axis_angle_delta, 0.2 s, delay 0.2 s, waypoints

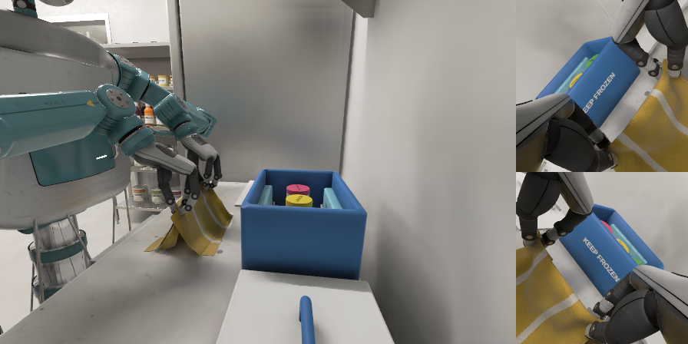R 418 -36 99, 1 1 -100, 94 34 2, 1, tips 15 35 125, 21 51 126, 5 52 126. L 405 101 100, 1 -1 -100, -99 16 -1, 1, tips 13 -35 125, 17 -50 125, 5 -51 125. Base. Camera 687 -451 292, -24 94 -24, 97 24 0

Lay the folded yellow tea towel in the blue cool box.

right position: 4.9 0.9 8.7; rotation: -0.23 0.90 -0.36 1.3; gripper: 0.0; thumb: 0.2 2.2 -0.8; index: -0.2 -1.4 -0.6; middle: 0.0 -0.7 -0.4
left position: 4.7 1.3 8.7; rotation: 0.46 0.75 -0.47 1.2; gripper: 0.0; thumb: 0.4 -2.2 -0.8; index: 0.2 1.3 -0.5; middle: 0.0 0.6 -0.2
base: 0.0 0.0 0.0
